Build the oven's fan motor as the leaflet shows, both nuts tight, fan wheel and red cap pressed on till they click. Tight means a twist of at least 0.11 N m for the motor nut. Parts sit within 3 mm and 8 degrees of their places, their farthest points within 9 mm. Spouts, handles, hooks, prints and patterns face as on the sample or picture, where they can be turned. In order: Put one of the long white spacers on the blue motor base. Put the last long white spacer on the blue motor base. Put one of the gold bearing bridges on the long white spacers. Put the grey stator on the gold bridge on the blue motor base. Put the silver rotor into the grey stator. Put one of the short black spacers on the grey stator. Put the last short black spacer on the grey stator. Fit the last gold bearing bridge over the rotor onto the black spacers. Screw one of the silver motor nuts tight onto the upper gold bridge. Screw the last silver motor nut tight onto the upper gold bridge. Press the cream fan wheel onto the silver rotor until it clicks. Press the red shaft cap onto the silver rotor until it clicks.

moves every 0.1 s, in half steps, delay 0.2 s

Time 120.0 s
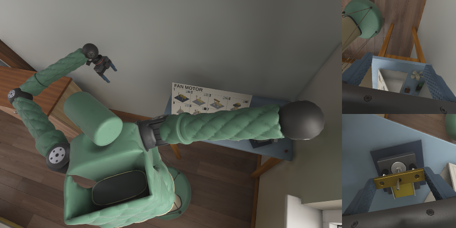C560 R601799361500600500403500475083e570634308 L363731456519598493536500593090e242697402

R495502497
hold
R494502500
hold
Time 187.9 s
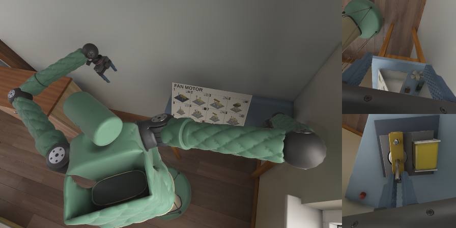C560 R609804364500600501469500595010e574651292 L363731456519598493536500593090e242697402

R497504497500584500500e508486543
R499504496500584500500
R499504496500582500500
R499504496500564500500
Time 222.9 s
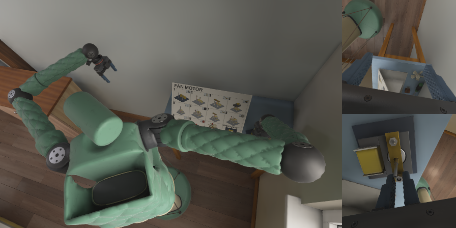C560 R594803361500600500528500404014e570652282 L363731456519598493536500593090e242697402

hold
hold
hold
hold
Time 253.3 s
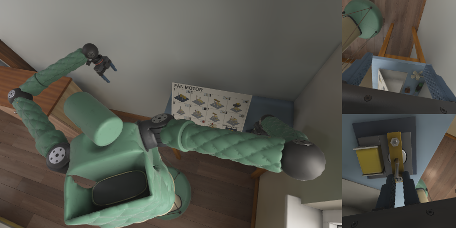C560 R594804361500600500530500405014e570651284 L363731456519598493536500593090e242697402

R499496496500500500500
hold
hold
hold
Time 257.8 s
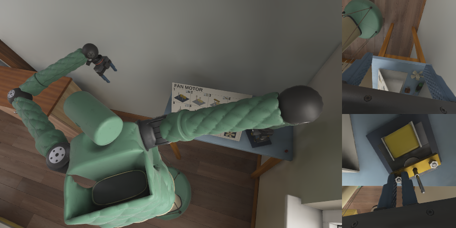C560 R594804361500600500600500494010e572632319 L363731456519598493536500593090e241697402

R499502498500504500500e506500535
R499504498500514500500e505496553
R499504498500522500500e503494560
R499504498500518500500
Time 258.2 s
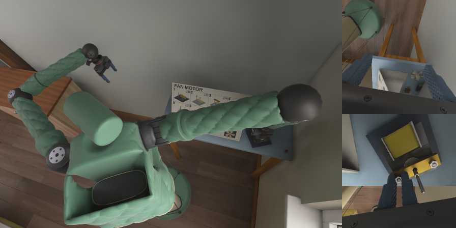C560 R594804361500600500600500493010e572632321 L363731456519598493536500593090e242697402

hold
R499504496
hold
R500504497500500500510
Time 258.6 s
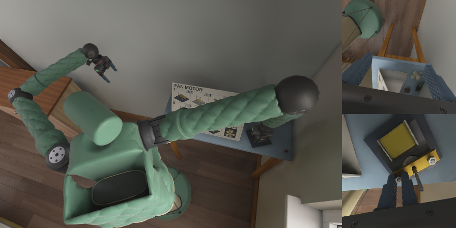C560 R594804361500600500599500483010e571630326 L363732456519598493536500593090e242697402

R499498498500500500504e502500524
R499494498502490499500e499494527
R497492497500456500500
R497494497500420500500
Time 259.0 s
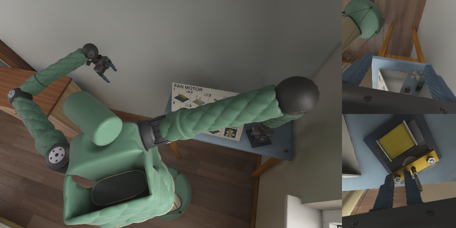C560 R594804361500600500599500483020e571630327 L363731456519598493536500593090e242697402

R499494496500400500500
R498496494500392500500
R499496496500390500500
R499498498500390500500
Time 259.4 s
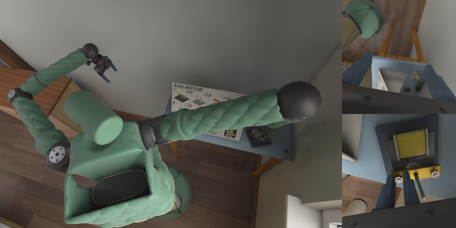C560 R594804361500600500595500532014e571631319 L363732456519598493536500593090e241697402

R500498500500388500500
R499498498500392500500
R499498498500390500500
R497496497500390500500e503528463
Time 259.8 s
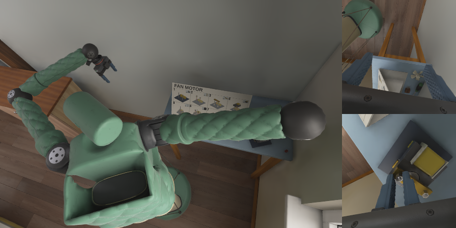C560 R594804361500600500543500590014e572636307 L363731456519598493536500593090e242697402

R497496497500390500500
R497496497500388500500
R497498497500388500500e503524476
R499498498500388500500
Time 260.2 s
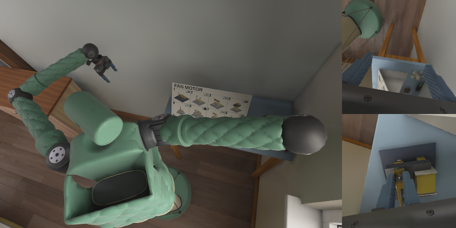C560 R594804361500600500465500594014e571641298 L363732456519598493536500593090e242697402

R500498497500390500500
R499496498500388500500e504520483
R499496498500390500500
R499496498500390500500
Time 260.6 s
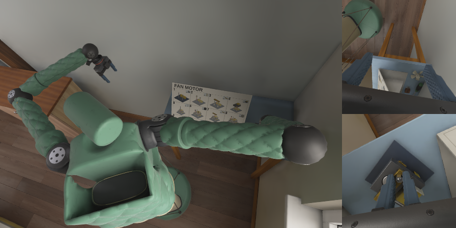C560 R594804361500600500408500539014e571644293 L363731456519598493536500593090e242697402

R499498496500390500500e504518489
R497498497500390500500
R499498498500390500500
R499496498500390500500e503514495
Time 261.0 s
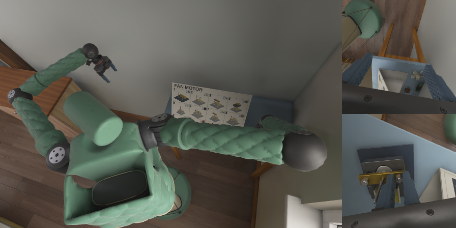C560 R594804361500600500408500461014e571647288 L363731456519598493536500593090e242697402

R499496498500388500500
R497496497500388500500e504514492
R499496496500390500500
R499498496500394500500
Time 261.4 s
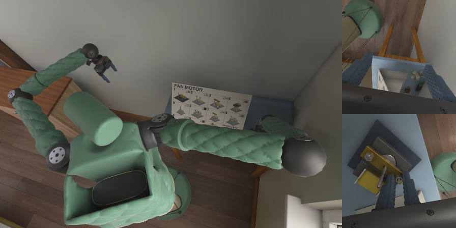C560 R594804361500600500464500407014e571650286 L363732456519598493536500593090e242697402

R500498497500428500500e504512499
R499498498502472499500
hold
R497496497500500500492
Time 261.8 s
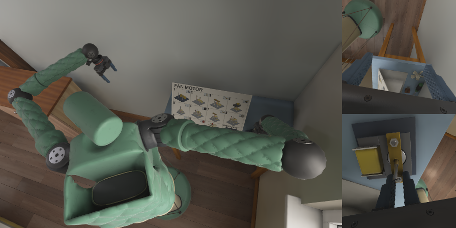C560 R594804361500600500532500405014e571651284 L363731456519598493536500593090e242697402

hold
hold
hold
R499498496
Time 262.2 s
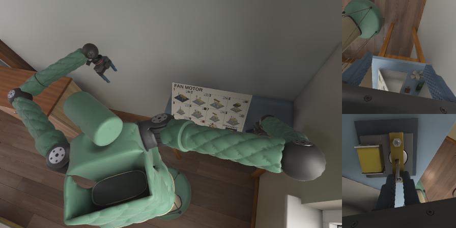C560 R594804361500600500535500406011e570651284 L363731456519598493536500593090e242697402

hold
R499498496500500500504
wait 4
R499500496500546500500
R499500496500590500500e507498518
R500502497500608500500
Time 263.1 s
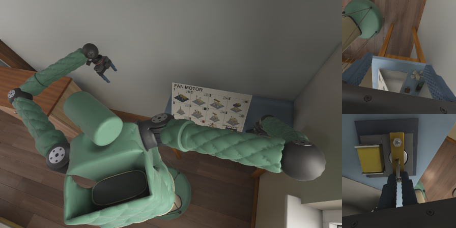C560 R594804361500600500532500405010e570651283 L363731456519598493536500593090e242697402

R499498498500482500500
R497496497
hold
hold
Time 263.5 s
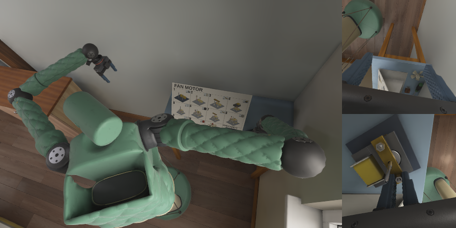C560 R594804361500600500503500400012e571650285 L363732456519598493536500593090e242697402

hold
R497500497
R497502497500504500500
R497504497500514500500e508510506
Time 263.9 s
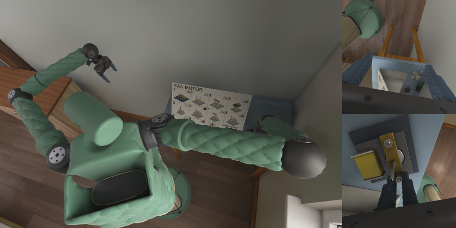C560 R594804361500600500514500401011e570650285 L363731456519598493536500593090e242697402

R497504497500522500500
R497504497500518500500
hold
hold
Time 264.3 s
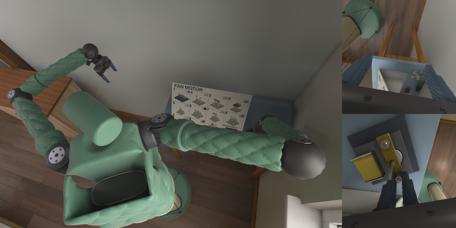C560 R594804361500600500505500400011e571651285 L363731456519598493536500593090e242697402

R499504496
R499506496500508500500
R499506496500546500500
R499506496500590500500e509502516
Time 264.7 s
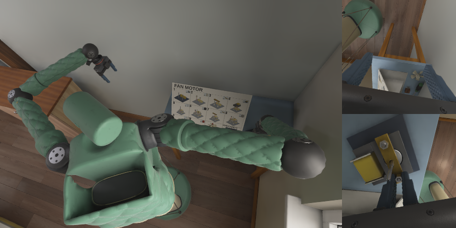C560 R594804361500600500503500400011e571650285 L363732456519598493536500593090e242697402

R499504496498612501500
R499504496498610501500
R499502496500586500500e507498518
R499502496500560500500
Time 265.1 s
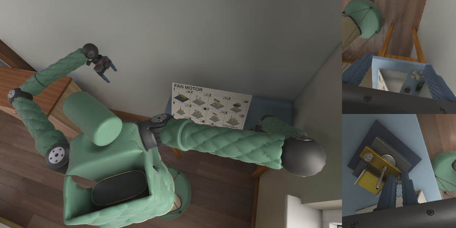C560 R594804361500600500445500416011e571650286 L363731456519598493536500593090e242697402

R499502496500544500500
R497502497500540500500
R497502497500540500500
R497502497500544500500e506502513
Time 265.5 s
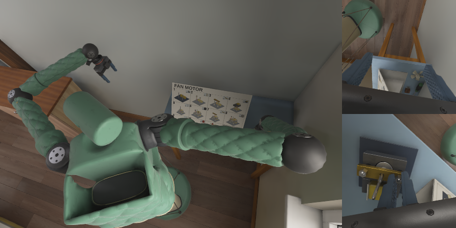C560 R594804361500600500416500446010e571648288 L363731456519598493536500593090e242697402

R497502497500570500500
R497502497500598500500e508498522
R499500498500614500500
R499500498500612500500e508494528
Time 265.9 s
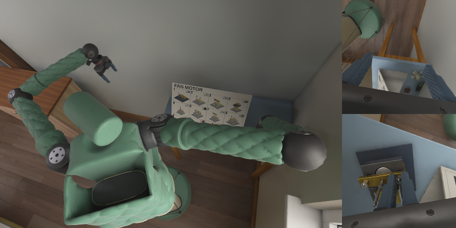C560 R594805361500600500401500485010e571647290 L363731456519598493536500593090e242697402

R499500498500604500500
R500502497500590500500e508496525
R500500497500584500500
R500500497500580500500e506496526
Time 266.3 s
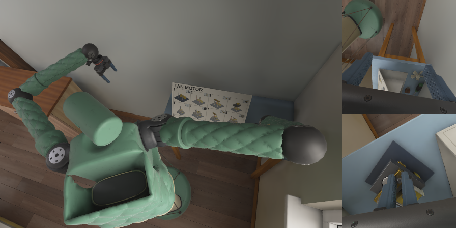C560 R594805361500600500418500557011e572645293 L363731456519598493536500593090e242697402

R500500497499582498500
R500500497500578500500e506494526
R499498498500496500500
hold
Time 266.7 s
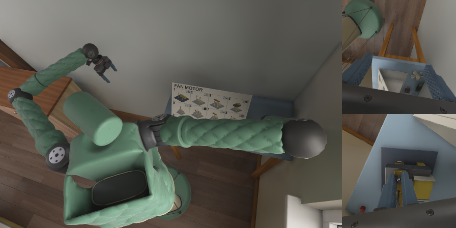C560 R594805361500600500463500593011e572642297 L363731456519598493536500593090e242697402

R497498497
hold
hold
R497500497
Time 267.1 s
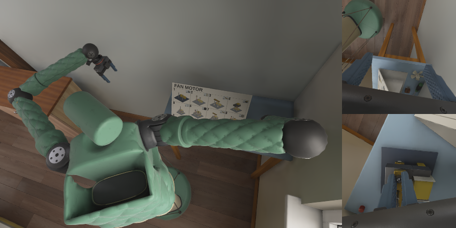C560 R594805361500600500454500589010e572642297 L363731456519598493536500593090e242697402

R497502497500502500500
R497504497500512500500
R497504497500522500500
R499504498500518500500
L500498497
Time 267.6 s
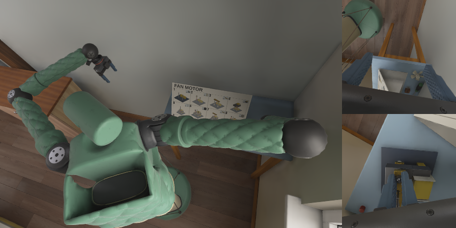C560 R594805361500600500457500590010e572642297 L363731456519598493536500593090e242697402

hold
hold
R499502498500502500510
R499498498500502500504
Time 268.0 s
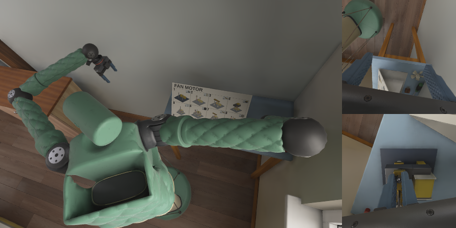C560 R594805361500600500463500593010e572642298 L363732456519598493536500593090e242697402

R499498498
R497498497500500500500
hold
hold
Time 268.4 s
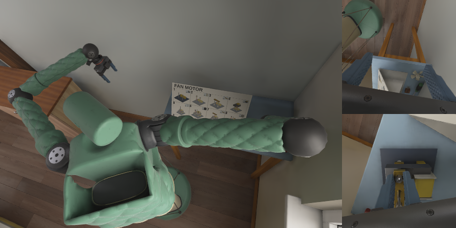C560 R594805361500600500464500593014e572642298 L363732456519598493536500593090e242697402

hold
hold
R499492498
R499490498500500500486
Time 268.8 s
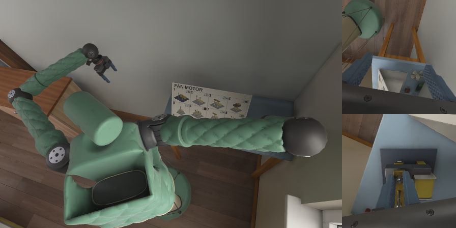C560 R594805361500600500464500593014e572642298 L363732456519598493536500593090e242697402

R499490496
R499494496
hold
hold
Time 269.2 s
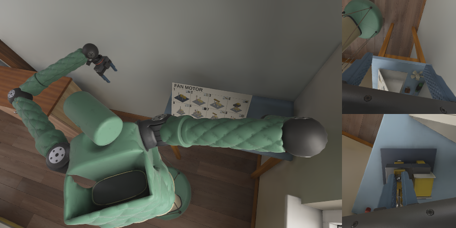C560 R594804361500600500464500593010e571641298 L363732456519598493536500593090e242697402

R499500498500504500500
R499502498500508500500
R499502498500516500500
R499498498500498500500
hold
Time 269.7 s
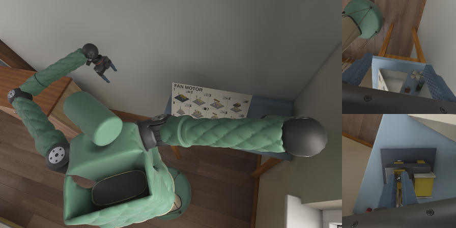C560 R594804361500600500467500594010e571641298 L363731456519598493536500593090e242697402

hold
hold
hold
R499498498500500500510
R499498498500500500504
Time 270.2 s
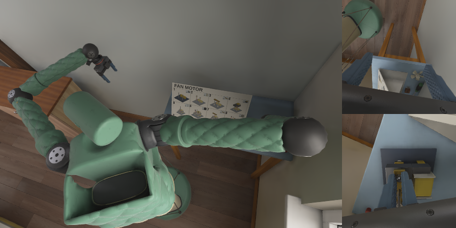C560 R594804361500600500465500594010e571641298 L363732456519598493536500593090e242697402

hold
hold
R499496496
hold
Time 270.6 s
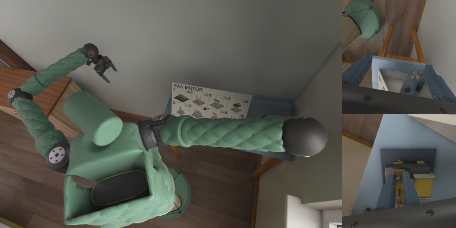C560 R594804361499600500464500593014e572641298 L363732456519598493536500593090e242697402

R499492496
R497480497
R498460501
R501432510502496499500
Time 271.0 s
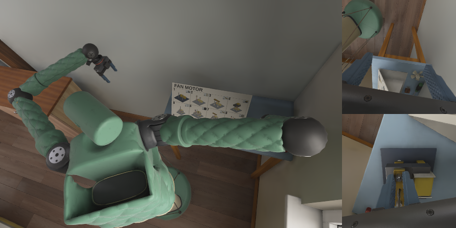C560 R594803361499600500465500593014e571641298 L363732456519598493536500593090e242697402

R504414523500490500500
R512414548500488500500e484484484
R518430571500488500530
R524446590500488500500
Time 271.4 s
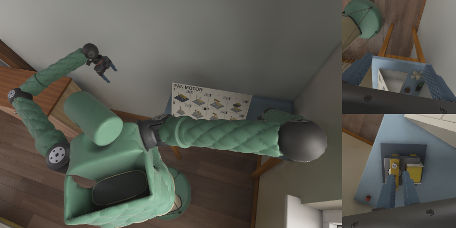C560 R594789365500600500461500592014e566635293 L363731456519598493536500593090e242697402

R527460600500488500500
R528466602500488500500
R524466600503488500500
R512464597503488500500
